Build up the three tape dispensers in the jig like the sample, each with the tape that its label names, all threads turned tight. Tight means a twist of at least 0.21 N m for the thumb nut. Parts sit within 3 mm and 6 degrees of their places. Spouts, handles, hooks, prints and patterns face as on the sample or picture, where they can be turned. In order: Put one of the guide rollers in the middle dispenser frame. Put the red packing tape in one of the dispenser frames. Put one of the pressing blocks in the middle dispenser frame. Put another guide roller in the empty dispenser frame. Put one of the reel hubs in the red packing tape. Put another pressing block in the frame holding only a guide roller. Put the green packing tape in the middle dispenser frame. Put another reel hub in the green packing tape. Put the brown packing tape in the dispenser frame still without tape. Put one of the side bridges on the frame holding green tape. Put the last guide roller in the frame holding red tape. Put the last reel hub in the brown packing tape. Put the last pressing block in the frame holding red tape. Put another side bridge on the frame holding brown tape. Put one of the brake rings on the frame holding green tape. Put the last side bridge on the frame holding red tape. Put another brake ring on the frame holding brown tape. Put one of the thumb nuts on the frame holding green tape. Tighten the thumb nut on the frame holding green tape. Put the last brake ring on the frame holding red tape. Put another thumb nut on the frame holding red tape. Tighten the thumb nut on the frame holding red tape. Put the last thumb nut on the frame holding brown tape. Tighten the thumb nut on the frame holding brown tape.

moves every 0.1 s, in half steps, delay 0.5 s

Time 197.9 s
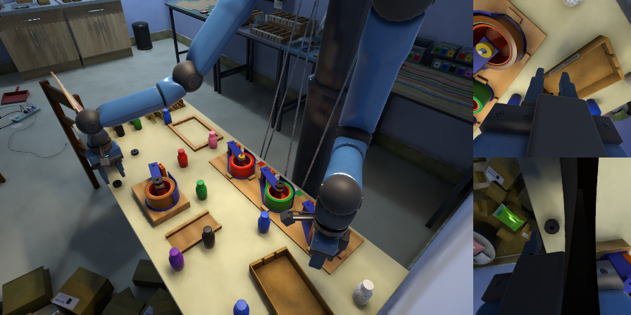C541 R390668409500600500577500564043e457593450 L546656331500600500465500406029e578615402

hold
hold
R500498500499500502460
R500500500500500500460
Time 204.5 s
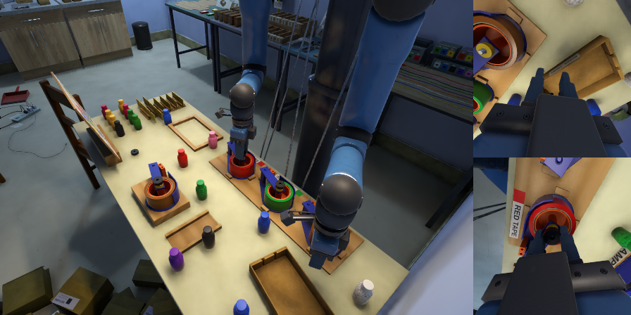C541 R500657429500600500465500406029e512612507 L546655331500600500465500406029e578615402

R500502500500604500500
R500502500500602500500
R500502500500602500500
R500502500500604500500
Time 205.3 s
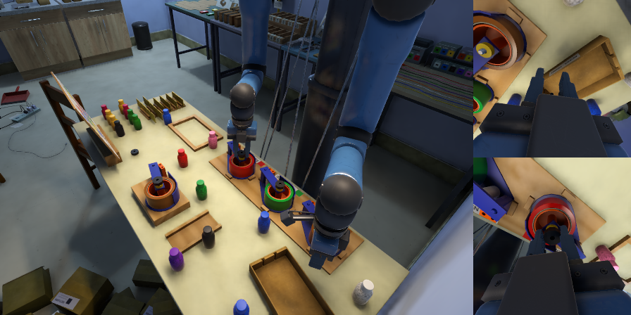C541 R500657429500600500401500517029e512612507 L546656331500600500465500406029e578615402

R500502500500604500500
R500502500500604500500
R500502500500604500500
R499502502500604500500
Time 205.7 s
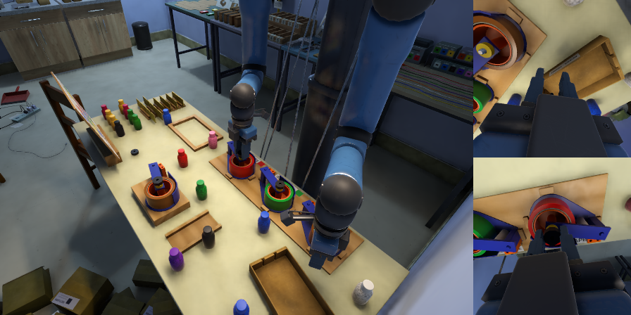C541 R500657429500600500442500582029e512612507 L546656331500600500465500406029e578615402

R499502502500602500500
R500502500500604500500
R500502500500604500500
R500502500500604500500
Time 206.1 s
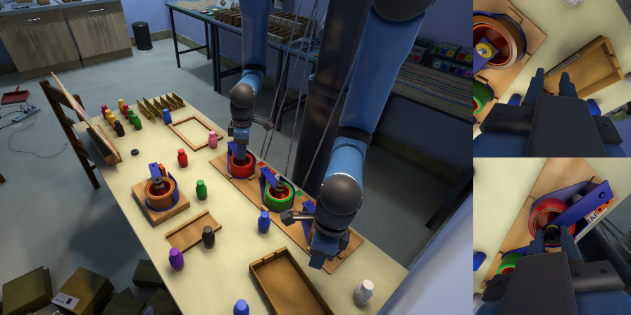C541 R500657429500600500517500599029e512612507 L546656331500600500465500406029e578615402

R500502500500596500510
R500502500500560500509
hold
R500502500500504500500
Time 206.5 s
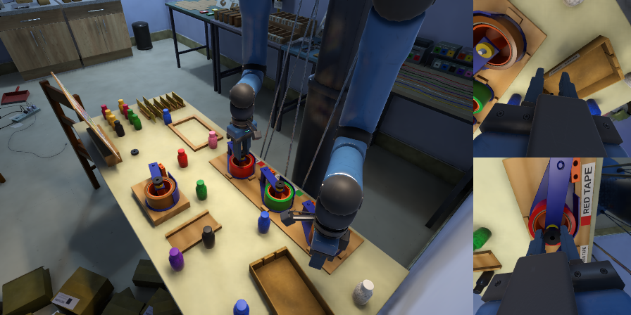C541 R500657429500600500581500558029e512612507 L546656331500600500465500406029e578615402

hold
hold
hold
hold
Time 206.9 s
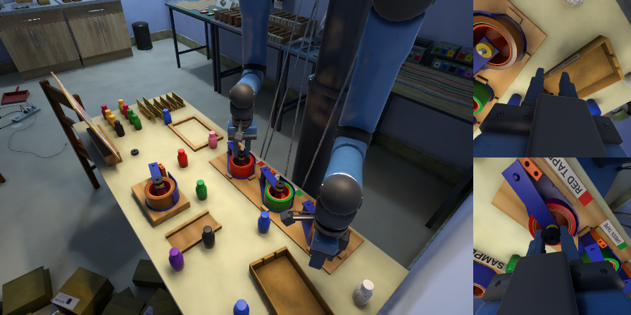C541 R500657429500600500600500507029e512612507 L546656331500600500465500406029e578615402

R502498501500456500500
R500500500500414500500
R500500500500400500500
R500500500500398500500
R500500500500398500500
R500500500500398500500
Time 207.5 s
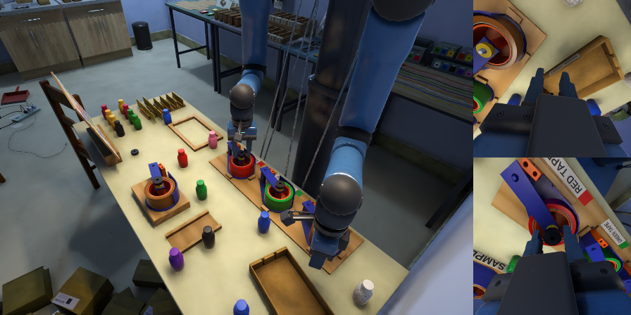C541 R500658429500600500600500506038e512612507 L546655331500600500465500406029e578615402

R500498500500398500500
R500498500500398500500
R500500500500398500500
R500500500500398500500
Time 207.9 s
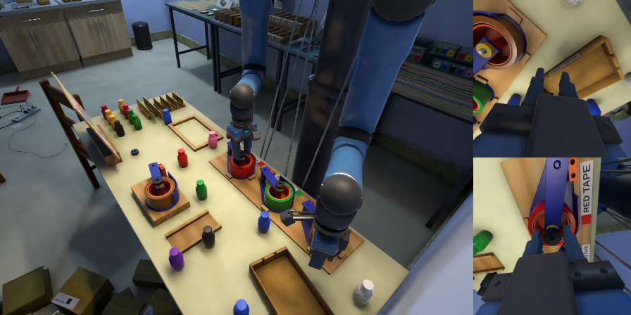C541 R500657429500600500572500570038e512612507 L546656331500600500465500406029e578615402

R499500502500398500500
R500500500500398500500
R500500500500398500500
R500500500500398500500
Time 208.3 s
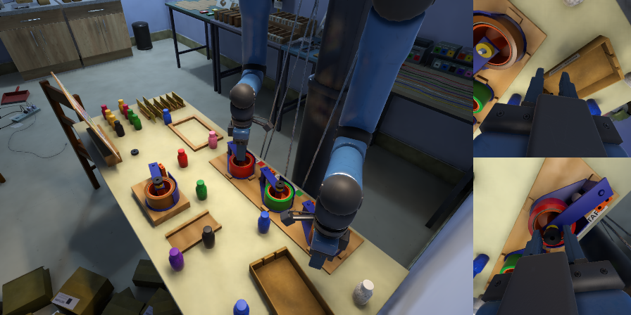C541 R500657429500600500502500600038e512612507 L546656331500600500465500406029e578615402

R500500500500398500500
R502500501500398500500
R502500501500398500500
R500498500500398500500
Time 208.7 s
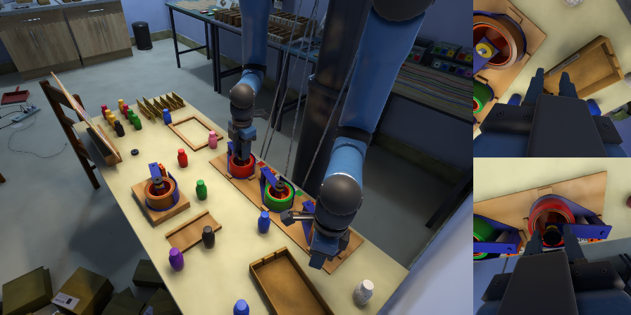C541 R500657429500600500431500572038e512612508 L546656331500600500465500406029e578615402

R500498500500398500500
R500500500500398500500
R500500500500398500500
R500500500500398500500
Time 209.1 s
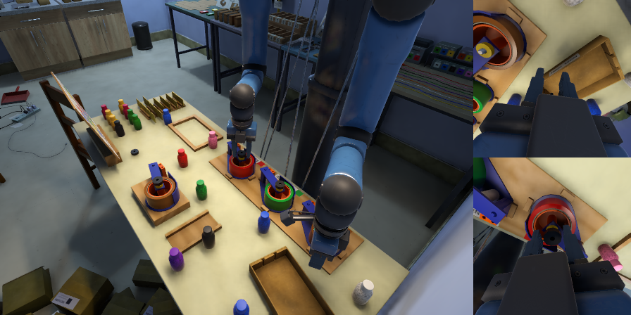C541 R500658429500600500400500502038e512611508 L546656331500600500465500406029e578615402

R500500500499398502500
R500500500499398502500
R500500500500398500500
R500500500500398500500
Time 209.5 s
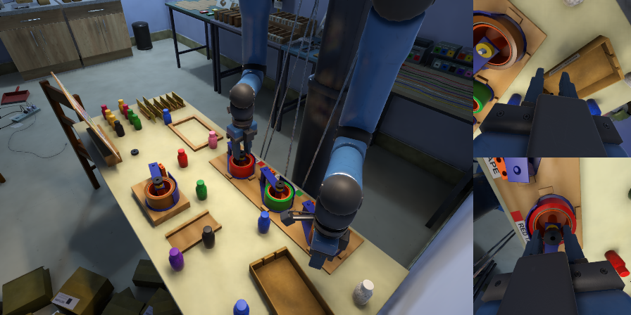C541 R500657429500600500427500431038e512612508 L546656331500600500465500406029e578615402

R500498500500398500500
R500498500500398500500
R500500500500398500500
R500500500500404500500
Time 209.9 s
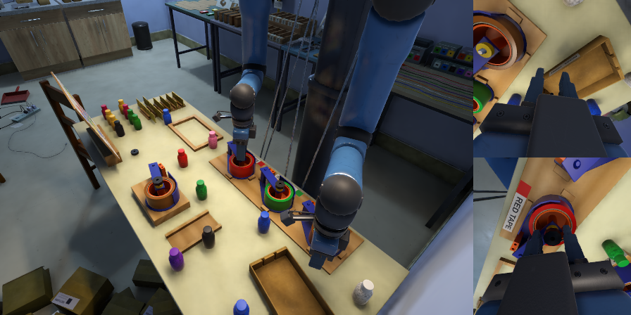C541 R500658429500600500497500400038e512611508 L546656331500600500465500406029e578615402

R500500500500440500500
hold
hold
R500500500500500500462
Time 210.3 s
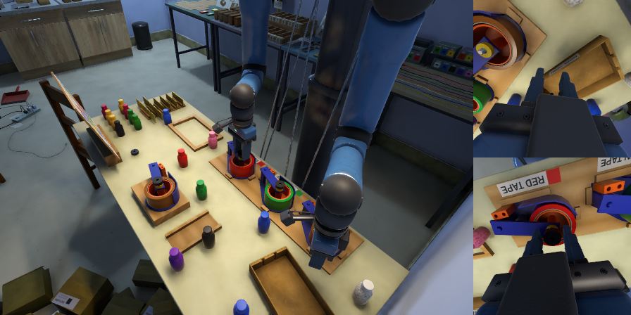C541 R500657429500600500568500427038e512612507 L546656331500600500465500406029e578615402

hold
hold
hold
hold
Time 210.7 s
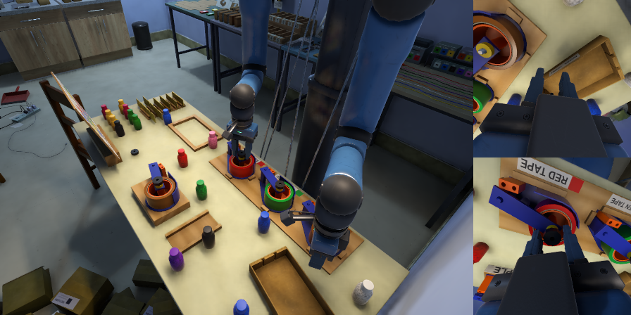C541 R500657429500600500594500465038e512612507 L546656331500600500465500406029e578615402

hold
hold
hold
R500498500500544500500
R500498500500588500500
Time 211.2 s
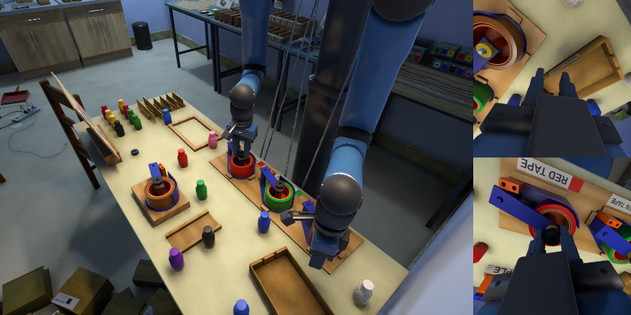C541 R500658429500600500594500465029e512612507 L546656331500600500465500406029e578615402

R500498500500600500500
R500498500500602500500
R500498500500602500500
R502498501500602500500
R502500501500602500500
R500500500500602500500
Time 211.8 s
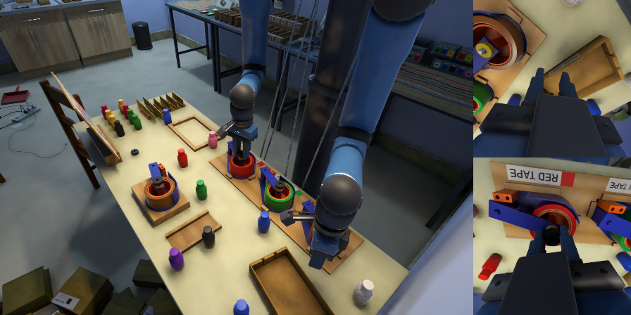C541 R500658429500600500577500437028e512612507 L546656331500600500465500406029e578615402

R500500500500602500500
R499498502500602500500
R499498502500602500500
R502500501500604500500
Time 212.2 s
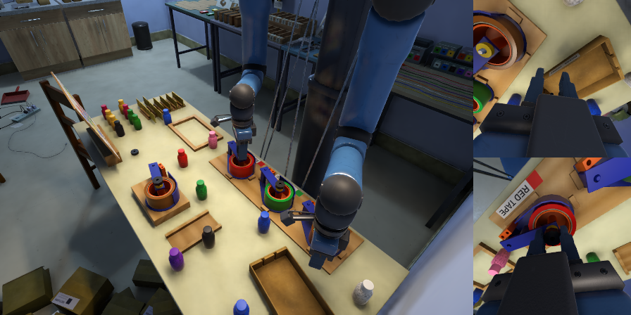C541 R500658429500600500520500402028e512611508 L546656331500600500465500406029e578615402

R502500501501604498500
R500500500501602498500
R500498500500602500500
R500498500500602500500
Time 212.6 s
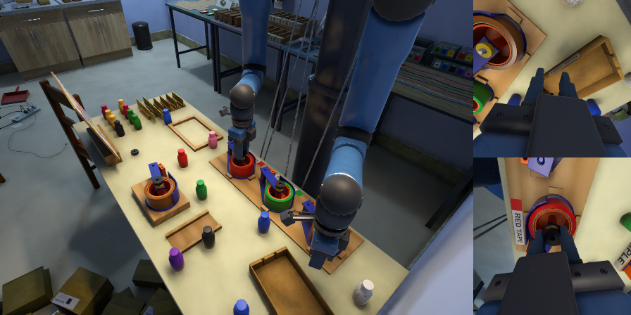C541 R500658429500600500438500422028e512611508 L546656331500600500465500406029e578615402

R500498500500602500500
R500500500500602500500
R502498501500602500500
R502498501500602500500
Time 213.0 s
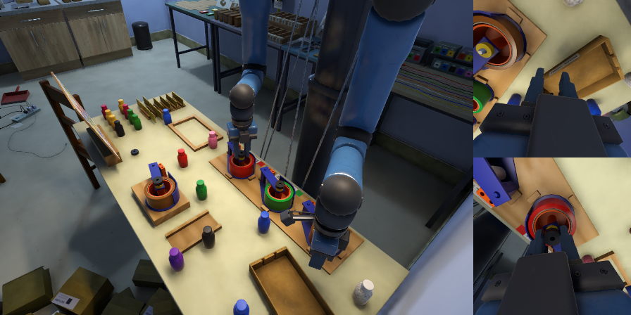C541 R500658429500600500402500479028e512611508 L546656331500600500465500406029e578615402

R500498500500602500500
R500500500501602498500
R500498500500602500500
R500498500500602500500
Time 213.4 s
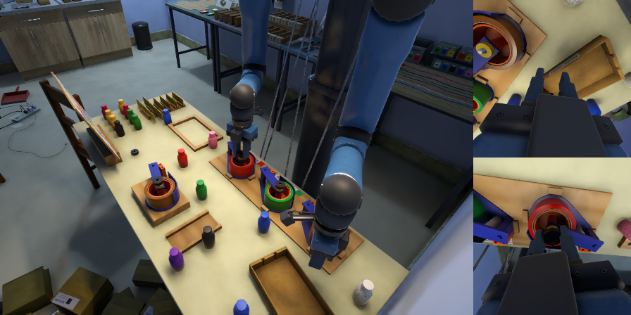C541 R500658429500600500416500554028e512611508 L546656331500600500465500406029e578615402

R500500500500602500500
R500500500500602500500
R502498501500602500500
R502498501500602500500
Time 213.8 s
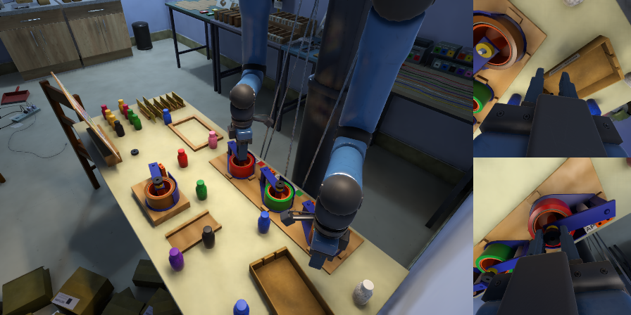C541 R500658429500600500488500599028e512612507 L546655331500600500465500406029e578615402

R500498500500602500500
R500498500500596500510
R500498500500560500509
R500498500500520500500
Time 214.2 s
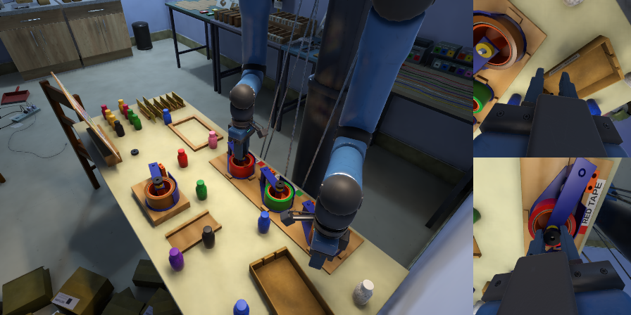C541 R500658429500600500561500579028e512612507 L546656331500600500465500406029e578615402

hold
hold
hold
hold
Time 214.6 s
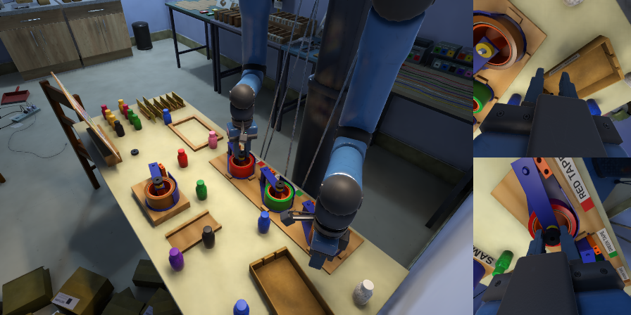C541 R500658429500600500599500515028e512612507 L546656331500600500465500406029e578615402

hold
R500500500500456500500
R500500500500414500500
R500500500500400500500
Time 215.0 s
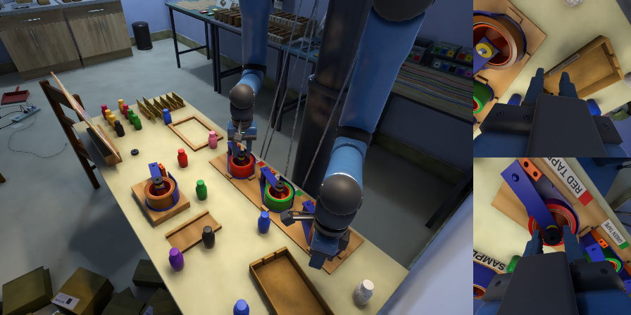C541 R500658429500600500600500506037e512612507 L546656331500600500465500406029e578615402

R502500501500398500500
R502500501500398500500
R500500500500398500500
R500500500500398500500
R500500500500398500500
